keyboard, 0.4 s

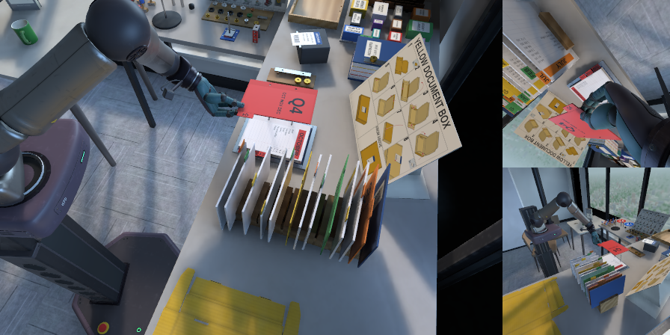R -45 698 654, 99 1 -17, -3 99 -12, 0, tips 14 42 124, 20 54 125, 6 53 125, -10 40 58, -20 38 54. Base. Camera 882, -1 84 54, 100 2 0

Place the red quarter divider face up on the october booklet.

> a1 f2
